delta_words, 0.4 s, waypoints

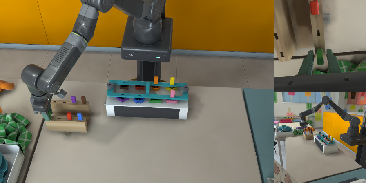R -368 1026 804, 0 100 0, -6 0 -100, 27. Base. Camera 1125, 0 74 67, 100 0 0

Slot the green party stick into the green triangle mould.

R away 1 close 19 B500500500
